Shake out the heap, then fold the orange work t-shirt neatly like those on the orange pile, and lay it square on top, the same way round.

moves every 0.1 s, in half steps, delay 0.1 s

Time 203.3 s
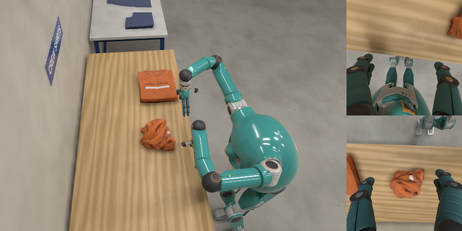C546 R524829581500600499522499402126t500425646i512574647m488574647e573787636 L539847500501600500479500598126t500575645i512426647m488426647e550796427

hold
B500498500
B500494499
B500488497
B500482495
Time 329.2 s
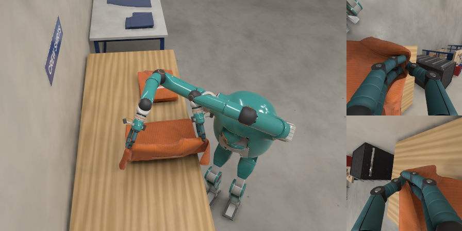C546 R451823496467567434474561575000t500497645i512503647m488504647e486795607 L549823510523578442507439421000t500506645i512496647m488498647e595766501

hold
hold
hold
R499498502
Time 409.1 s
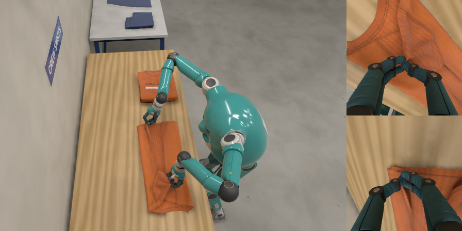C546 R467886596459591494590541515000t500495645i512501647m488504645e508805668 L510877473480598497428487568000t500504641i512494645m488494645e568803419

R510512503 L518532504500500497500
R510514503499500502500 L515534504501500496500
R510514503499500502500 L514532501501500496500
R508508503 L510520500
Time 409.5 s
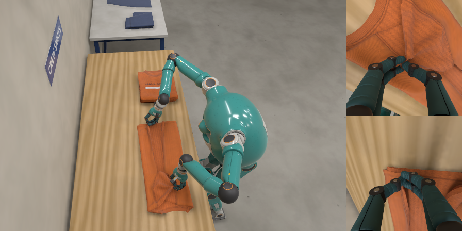C546 R470889597458590493589543514000t500496645i512501647m488504645e509807669 L515885474482598497428489568000t500504641i512494645m488494645e568806418

hold
hold
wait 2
R506502499
R507502501
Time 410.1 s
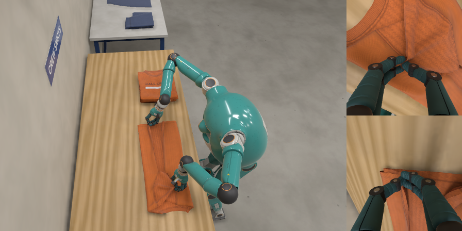C546 R471889597458590493589543514000t500496645i512501647m488504645e509807669 L516887474483598497428489568000t500504641i512494645m488494645e568806418

R506500502
R502500501
hold
hold
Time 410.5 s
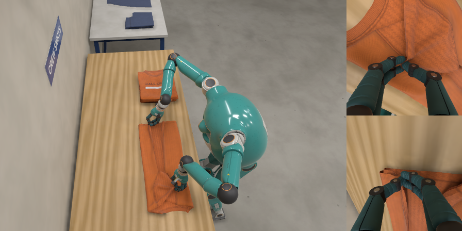C546 R472889597458590493589543514000t500496645i512501647m488504645e510808669 L515887474483598497428489568000t500504641i512494645m488494645e568806418

Rt500526483m500480489
Rt500520487i500484490m500486492 Lt500487493i500512494m500513494
Rt500503496i500501497m500500498 Lt500501500i500500499m500500499
Rt500487501i500515500m500512501 Lt500514504i500489502m500489502
Rt500484501i500518500m500515501 Lt500517505i500486502m500487502
Rt500483502i500518501m500515502 Lt500518504i500486501m500487501
Rt500492501i500509500m500508501 Lt500508501i500493500m500494500
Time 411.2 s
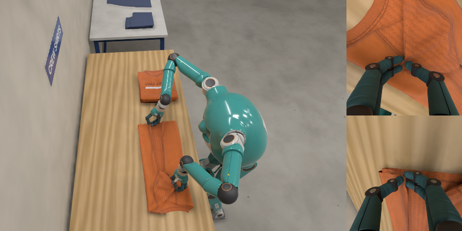C546 R472889597458590493589543514008t500487645i512511646m488512646e510808669 L515887474483598497428489568010t500514644i512487646m488486646e568806418

Rt500498500i500503500m500502500 Lt500502500i500498500m500498500
Rt500501500 Lt500498500
Ri500499500m500499500
Li500501500
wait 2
R503482502501500496500t500496500i500504500m500504500 L501482498501498496500t500504500i500496500m500497500
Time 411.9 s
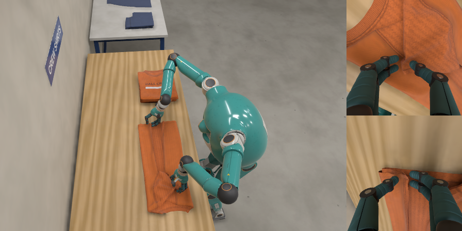C546 R472889597458590493589543514022t500480645i512519646m488519646e510808669 L515887474483598497428489568022t500520646i512481646m488480647e568806418

R508466503502500491500e507472501 L504462495502496491500
R509458505502502488500t500497500 L505454494503496490500m500497500
R509460505503502487500t500496500i500504500m500504500 L506456492503494490500t500503500i500497500m500496500
R506460499503500487500t500492500i500508500m500508500 L503460487502486494500t500508500i500492500m500492500
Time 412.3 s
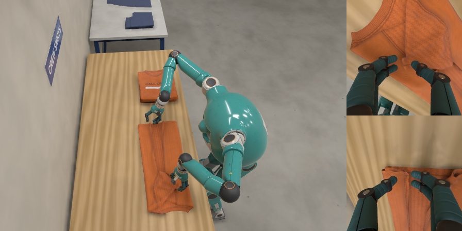C546 R473883598463593495592537514030t500476645i512523646m488523646e511803670 L516879473489599498425492566029t500524646i512477646m488478647e570803418

R503460492502500488500 L496462479502476497500
R503458490502500488500 L495462478502472497500
R502458491503500487500 L496464476502470497500
R502460491502500488500 L496464476502470497500
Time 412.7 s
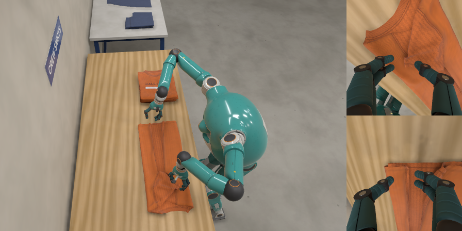C546 R474873597473596496595527515044t500468646i512530646m488530646e511798669 L516870468492600498413494550044t500531646i512470646m488470647e574799418

R503460490502500488500 L496464476501472496500m500499500
R503458490502500488500 L496464476502472497500
R502460491502500488500e496480486 L494464475502472497500
R502460491502500488500e496480486 L494464475502470497500
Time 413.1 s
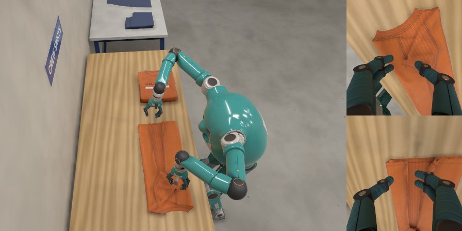C546 R475864595481598497597519515045t500468646i512530646m488530646e510794666 L515862463495600498405496530045t500531646i512469646m488470647e577797418

R502460491502500488500e494484485 L496464476502470497500
R503460490502500488500e494482485 L496464476502472497500
R503458490502500488500e492484484 L496464476501472496500
R502460491502500488500 L496466476501470496500
